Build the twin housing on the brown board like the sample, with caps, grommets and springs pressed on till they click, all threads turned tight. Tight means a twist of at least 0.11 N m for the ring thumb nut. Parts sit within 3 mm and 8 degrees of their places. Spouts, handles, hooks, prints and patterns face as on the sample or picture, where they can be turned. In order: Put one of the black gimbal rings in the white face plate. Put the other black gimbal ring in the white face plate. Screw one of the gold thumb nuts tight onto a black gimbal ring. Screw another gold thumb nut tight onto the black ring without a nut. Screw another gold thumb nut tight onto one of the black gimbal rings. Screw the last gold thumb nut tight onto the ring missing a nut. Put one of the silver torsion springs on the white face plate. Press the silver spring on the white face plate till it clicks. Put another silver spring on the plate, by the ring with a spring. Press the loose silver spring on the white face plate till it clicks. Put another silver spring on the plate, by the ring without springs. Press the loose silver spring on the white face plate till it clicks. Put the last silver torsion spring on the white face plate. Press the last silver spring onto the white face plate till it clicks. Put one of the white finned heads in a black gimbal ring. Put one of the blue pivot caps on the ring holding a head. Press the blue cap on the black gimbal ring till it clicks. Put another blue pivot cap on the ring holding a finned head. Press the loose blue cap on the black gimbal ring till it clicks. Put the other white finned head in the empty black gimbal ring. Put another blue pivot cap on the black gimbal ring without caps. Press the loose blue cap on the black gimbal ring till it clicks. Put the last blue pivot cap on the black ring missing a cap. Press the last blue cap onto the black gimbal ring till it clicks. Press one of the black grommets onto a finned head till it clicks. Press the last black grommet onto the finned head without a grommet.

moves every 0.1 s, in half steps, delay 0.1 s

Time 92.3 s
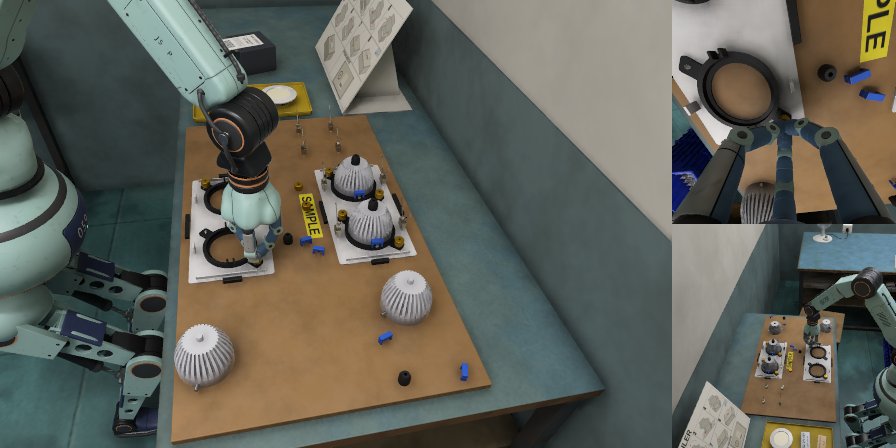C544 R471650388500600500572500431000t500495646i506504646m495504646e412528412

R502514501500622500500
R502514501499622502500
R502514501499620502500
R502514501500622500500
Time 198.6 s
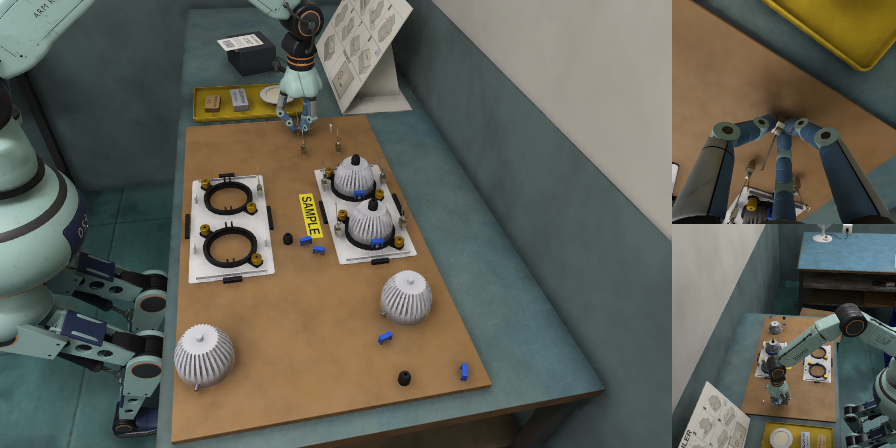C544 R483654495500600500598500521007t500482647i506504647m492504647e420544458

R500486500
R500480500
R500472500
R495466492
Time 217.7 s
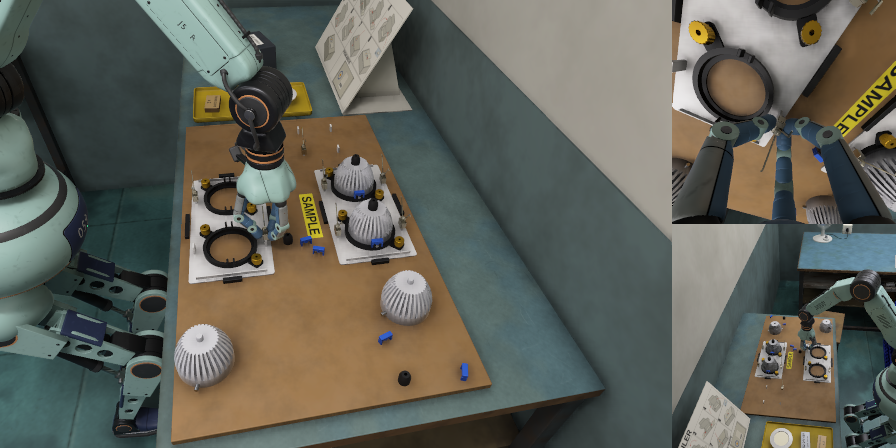C544 R475650400500600497598501520007t500482647i507504646m493504647e413528418

R500508500
R500508500
R500508500
R500508500
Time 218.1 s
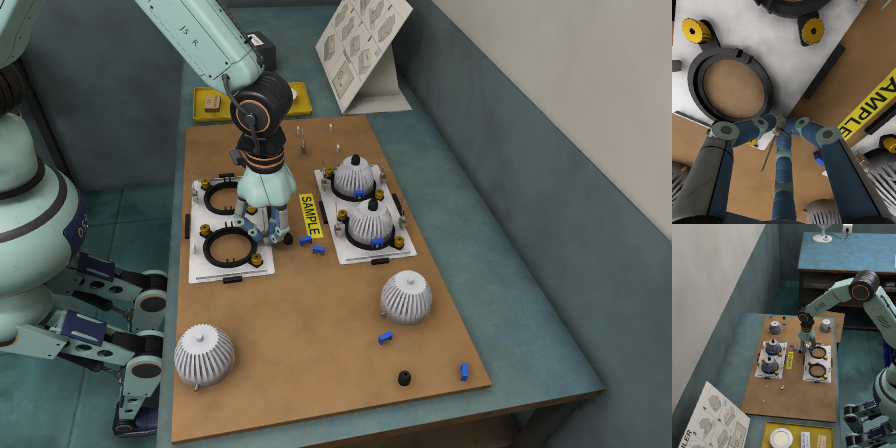C544 R475651400500600497598501520007t500482647i507504646m493504647e414529418

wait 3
Rt500502499i498499499m502498499
Rt500499500i499500500m501500500
Rt500498500i502501500m498501500
Rt500496500i504502500m496502500
Rt500493500i511506500m489506500
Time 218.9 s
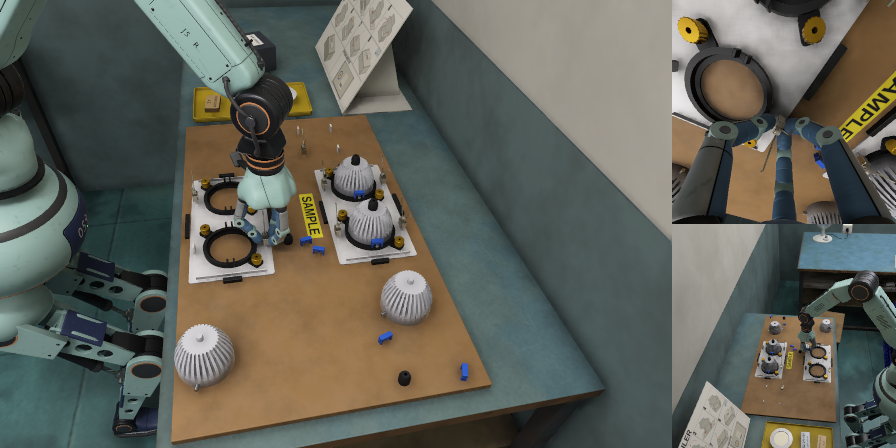C544 R475652400500600497598501520010t500480647i508505646m492505647e415529418

Rm489506500
Rt500499500m492505500
Rt500504500
hold
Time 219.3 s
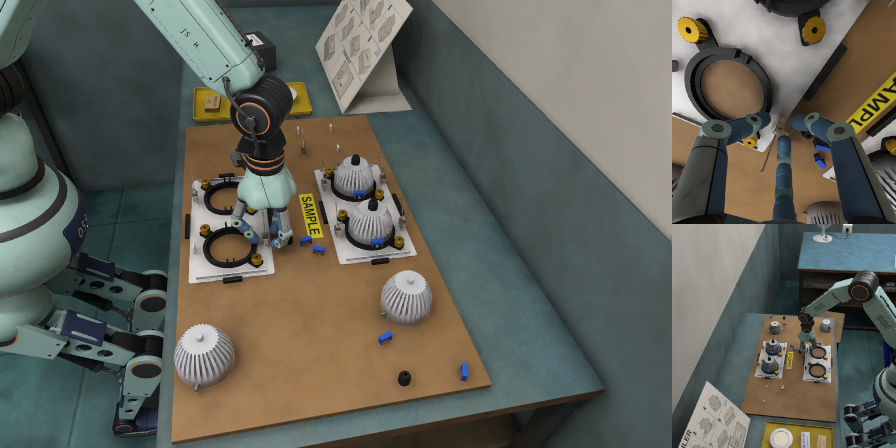C544 R475652400500600497598501520028t500474647i517510646m483510647e415529418

hold
hold
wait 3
R500494500
R500484500
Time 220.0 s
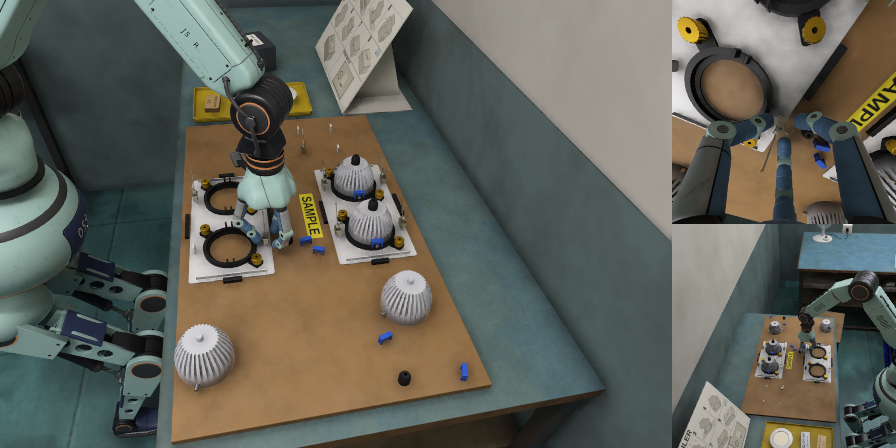C544 R475652400500600497598501520027t500478647i518511647m481511647e415529418

R500476500
R500470500
R500476500
R500490500
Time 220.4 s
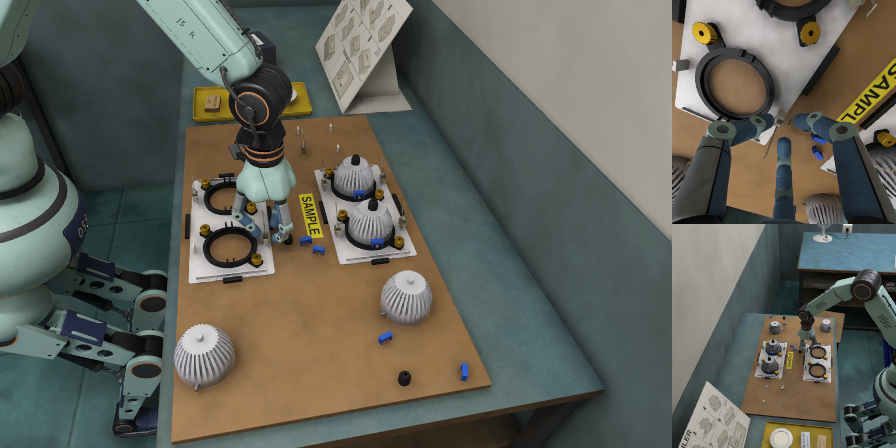C544 R475647400500600497598501520027t500478647i518511647m481511647e412527418

R500498500
hold
hold
Rt500505500i496497500m504497500
hold
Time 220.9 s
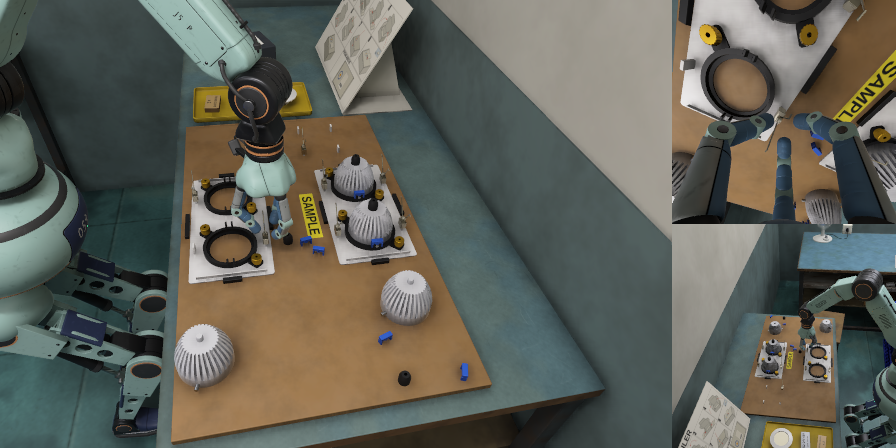C544 R475646400500600497598501520027t500479647i518511647m482511647e411527418

Rt500505500m504497500
R500500500503500499500t500505500i495498500m505497500
Rt500505500i496498500m505497500
Rt500505500i496498500m505497500
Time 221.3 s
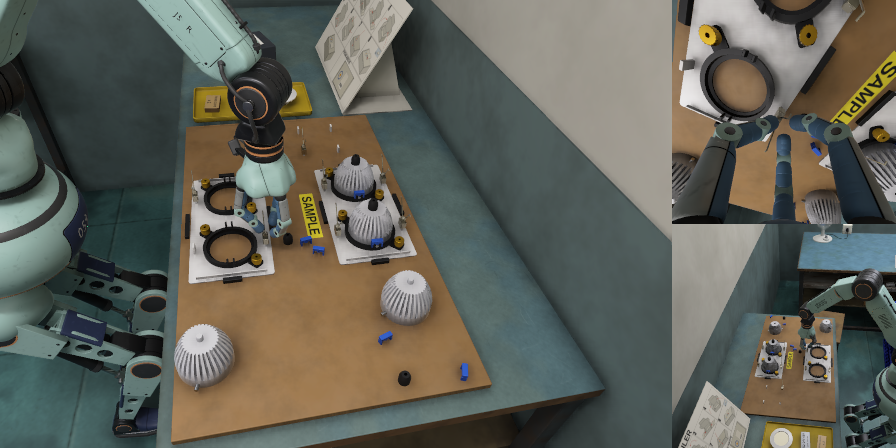C544 R475646400500600498598500520014t500485647i513508647m486508647e411527418

R501500498502500501500t500505500i495497500m505497500
Rt500505500m505497500
R500500500503500499500t500505500i495497500m505497500
R500500500t500506500i495497500m505497500
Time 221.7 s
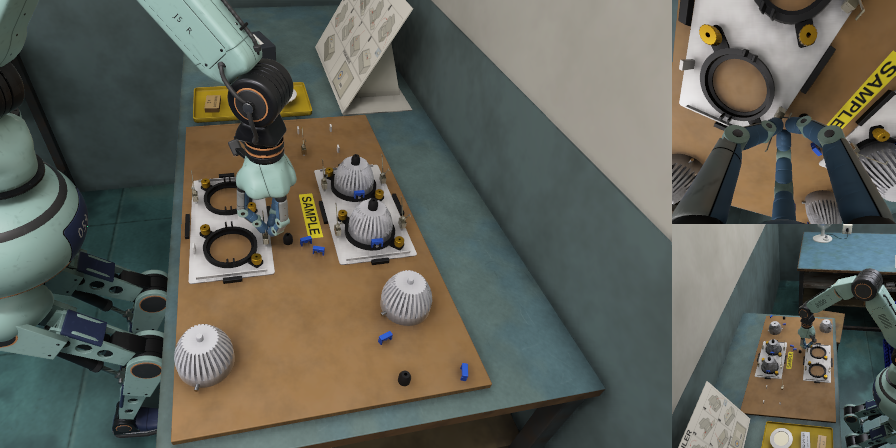C544 R475646400500600499598501521003t500491647i508505647m492504647e412527418

R500504500t500505497i494496496m507496496
R500508500t500512493i486492491m515491490
R500514500t500506497i494496496m508496496
R500522500t500512494i486492492m515492491
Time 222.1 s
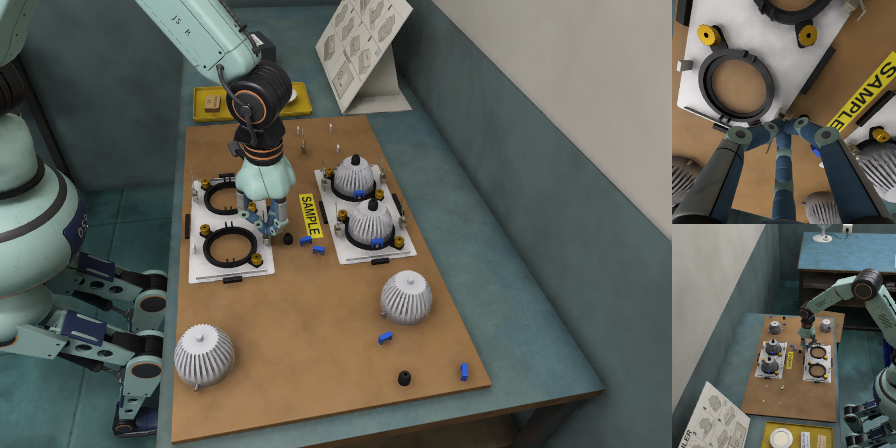C544 R475647400500600500598500520000t500493646i506504646m494503647e412527417

R502528501t500505499i494497498m506496497
R503534499t500521488i475485480m526484479
R504538500t500533473i461477455m540476454
R507542500t500539461i456474435m545474433
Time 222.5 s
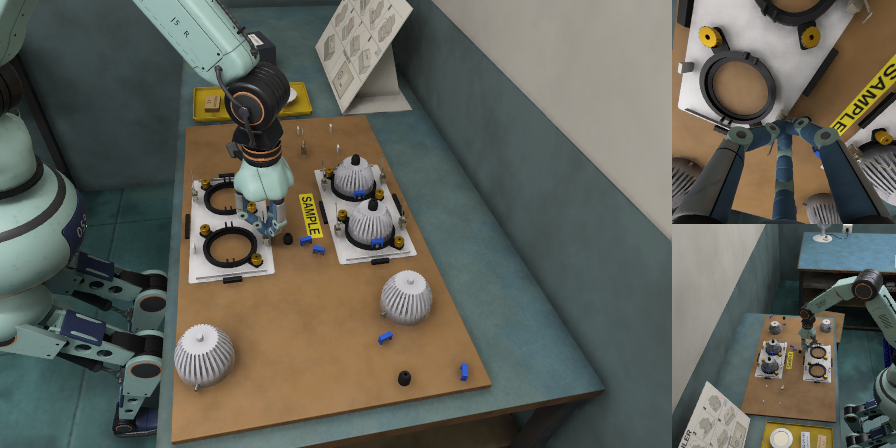C544 R474647400500600499598500520000t500496644i505505646m495504647e412528417

Rt500537466i457474441m544474439
R509536501t500534471i459475449m542474447
R509524501t500531476i461476456m539476454
R509510501t500529479i464477462m537477460
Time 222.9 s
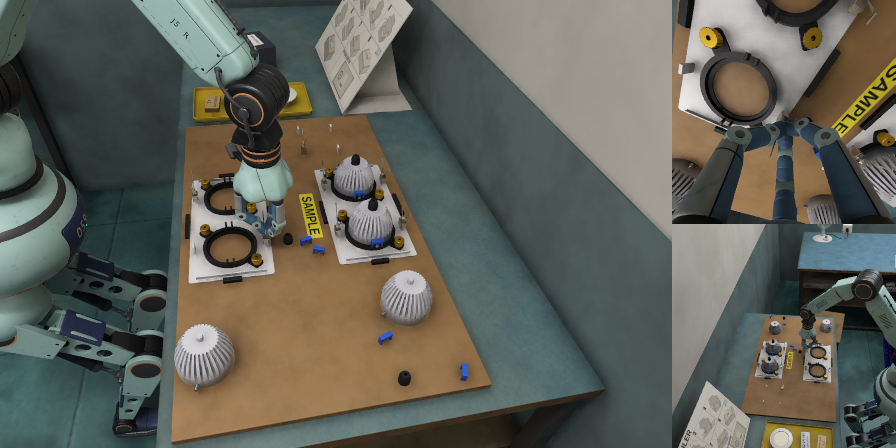C544 R474648400500600499598500520000t500496643i505504646m496504646e413528417

R509498501t500526483i467479468m534479467
R507488500t500524485i470482473m531481472
R504480500t500524485i471483475m530482474
R500478500t500524484i470482473m531481472
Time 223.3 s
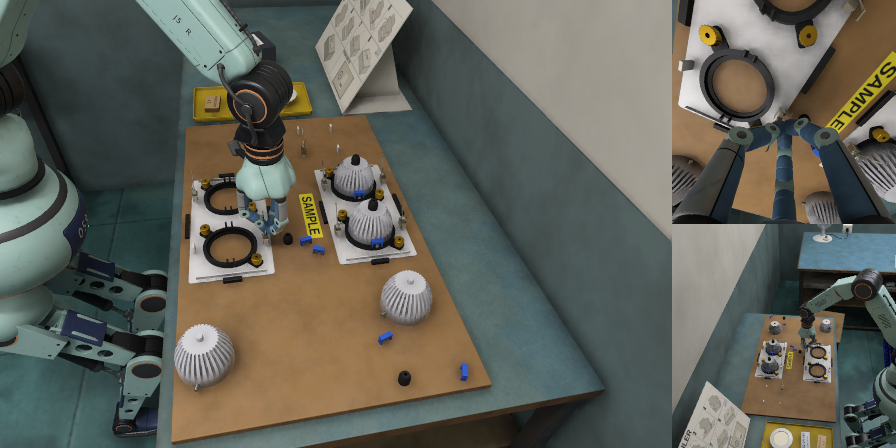C544 R475645400500600500598500521000t500496645i505504646m495504647e411527418

R500484500t500525483i469481472m532480470
R500492500i469481470m533480469
Rt500526482i468480470m533479468
Rt500526481i467480468m534479467
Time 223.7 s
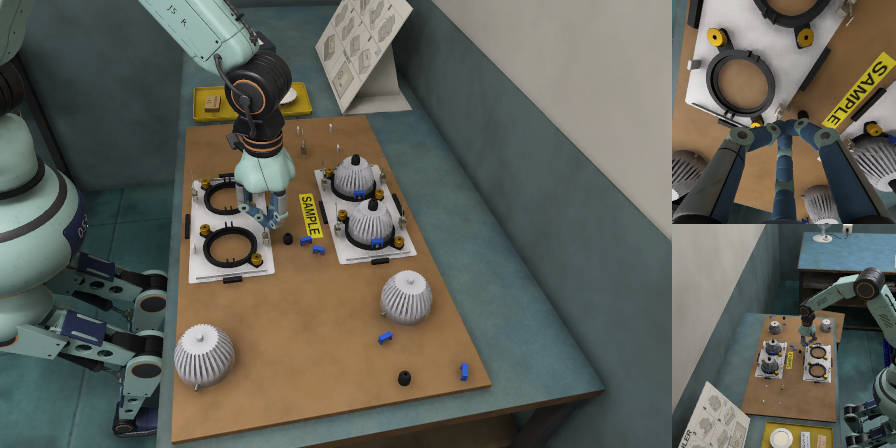C544 R475643400500600500598500520000t500496645i505504646m495504647e410526418

R500500500t500524483i469481471m532481470
Rt500518488i476485480m526485479
R500496500t500514490i480488484m521487483
R502484501t500506494i488493490m513492489
R502470508t500491499i504502497m497502497
R507470542t500480501i515509501m485509500
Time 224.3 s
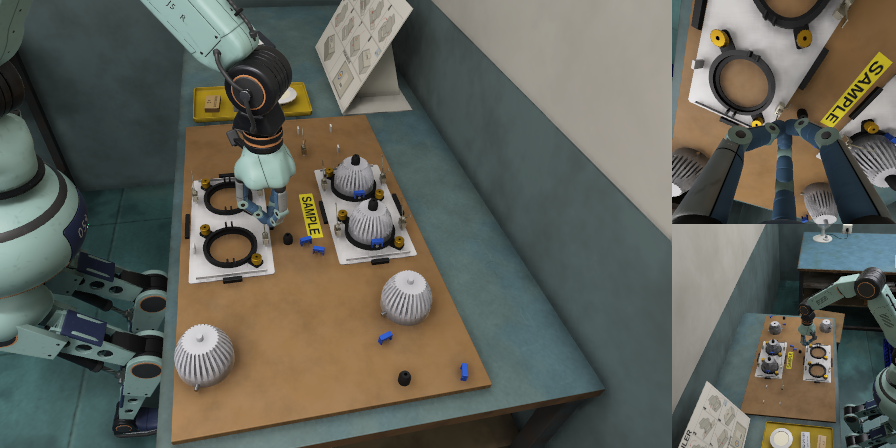C544 R475640400500600500598500520000t500494645i506504646m494504647e409525418

R514478580t500480502i516510502m484510501
R520492607t500487501i513508502
R523502618t500496501i506503501m494503501
R520506622
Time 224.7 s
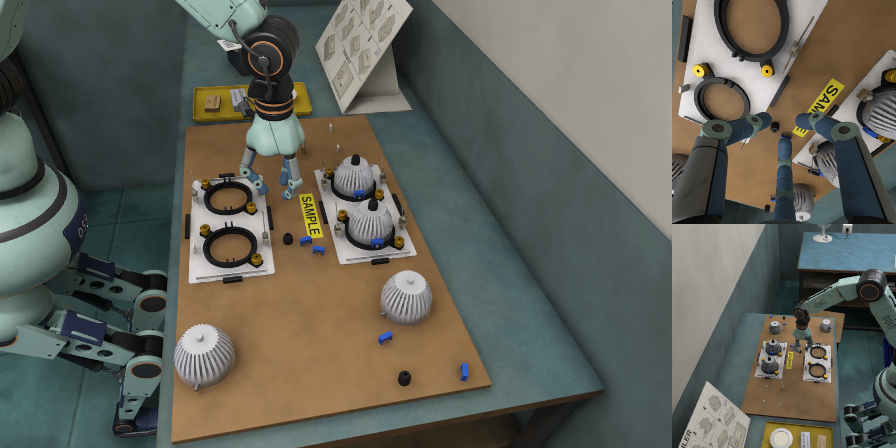C544 R479637419500600499598500520033t500475646i520513647m480513647e408524424

R520506622i500499500
R521506624t500501500
R522506623m501499500
R521508624
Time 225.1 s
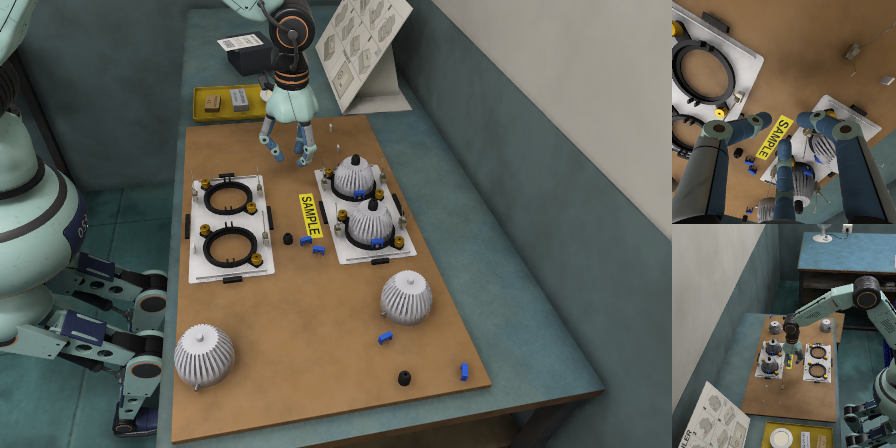C544 R483638446500600499598500520033t500475647i521513647m479513647e411527433

R521512620t500501500i499499500
R518530599t500501500m501499500
R513548574503498499500
R506550539
